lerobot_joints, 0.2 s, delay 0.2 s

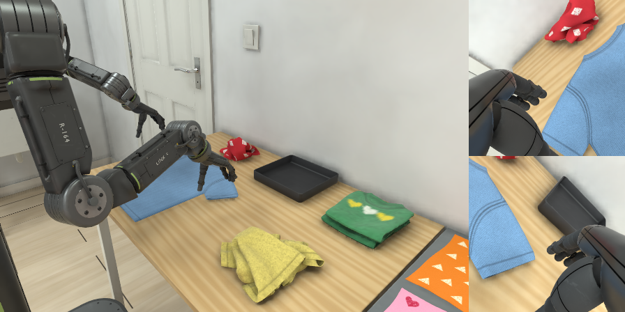R joints -5 18 -12 113 5 -68 19, 448 -205 843, 0 0 -100, 100 0 0, 81, tips 13 -10 103, 18 89 104, 3 90 105, -11 90 102, -24 88 86. L joints 51 53 -87 120 17 -68 82, 447 169 892, 0 0 -100, -100 0 0, 81, tips 13 10 103, 18 -89 104, 3 -90 105, -11 -90 102, -24 -88 86. Torso joints 819. Base. Camera -44 -885 1311, 58 70 -42, 77 -64 -1
{"right_j1.pos": -5.4, "right_j2.pos": 17.8, "right_j3.pos": -11.9, "right_j4.pos": 112.6, "right_j5.pos": 5.1, "right_j6.pos": -67.5, "right_j7.pos": 18.8, "right_grip.pos": 100, "right_thumb_x.pos": 12.5, "right_thumb_y.pos": -10.4, "right_thumb_z.pos": 103.3, "right_index_x.pos": 17.7, "right_index_y.pos": 89.0, "right_index_z.pos": 104.3, "right_middle_x.pos": 3.3, "right_middle_y.pos": 89.6, "right_middle_z.pos": 105.3, "right_ring_x.pos": -10.5, "right_ring_y.pos": 89.9, "right_ring_z.pos": 102.2, "right_little_x.pos": -23.7, "right_little_y.pos": 87.8, "right_little_z.pos": 85.8, "left_j1.pos": 50.8, "left_j2.pos": 53.1, "left_j3.pos": -87.3, "left_j4.pos": 120.0, "left_j5.pos": 17.2, "left_j6.pos": -68.3, "left_j7.pos": 81.8, "left_grip.pos": 100, "left_thumb_x.pos": 12.7, "left_thumb_y.pos": 10.4, "left_thumb_z.pos": 103.3, "left_index_x.pos": 17.7, "left_index_y.pos": -89.0, "left_index_z.pos": 104.3, "left_middle_x.pos": 3.4, "left_middle_y.pos": -89.5, "left_middle_z.pos": 105.3, "left_ring_x.pos": -10.5, "left_ring_y.pos": -90.1, "left_ring_z.pos": 102.1, "left_little_x.pos": -23.6, "left_little_y.pos": -87.9, "left_little_z.pos": 85.7, "t1.pos": 818.7, "forward.pos": 0.0, "left.pos": 0.0, "turn_left.pos": 0.0}

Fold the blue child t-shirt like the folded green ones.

{"right_j1.pos": -5.1, "right_j2.pos": 18.0, "right_j3.pos": -11.7, "right_j4.pos": 113.9, "right_j5.pos": 5.4, "right_j6.pos": -69.0, "right_j7.pos": 18.8, "right_grip.pos": 100, "right_thumb_x.pos": 12.5, "right_thumb_y.pos": -10.3, "right_thumb_z.pos": 103.3, "right_index_x.pos": 17.8, "right_index_y.pos": 89.0, "right_index_z.pos": 104.3, "right_middle_x.pos": 3.3, "right_middle_y.pos": 89.6, "right_middle_z.pos": 105.3, "right_ring_x.pos": -10.6, "right_ring_y.pos": 89.9, "right_ring_z.pos": 102.2, "right_little_x.pos": -23.7, "right_little_y.pos": 87.8, "right_little_z.pos": 85.8, "left_j1.pos": 51.6, "left_j2.pos": 53.5, "left_j3.pos": -87.1, "left_j4.pos": 121.1, "left_j5.pos": 18.2, "left_j6.pos": -69.1, "left_j7.pos": 81.5, "left_grip.pos": 100, "left_thumb_x.pos": 12.7, "left_thumb_y.pos": 10.4, "left_thumb_z.pos": 103.3, "left_index_x.pos": 17.7, "left_index_y.pos": -89.0, "left_index_z.pos": 104.3, "left_middle_x.pos": 3.4, "left_middle_y.pos": -89.5, "left_middle_z.pos": 105.3, "left_ring_x.pos": -10.5, "left_ring_y.pos": -90.1, "left_ring_z.pos": 102.1, "left_little_x.pos": -23.6, "left_little_y.pos": -87.9, "left_little_z.pos": 85.7, "t1.pos": 790.3, "forward.pos": 0.1, "left.pos": 0.1, "turn_left.pos": 0.0}
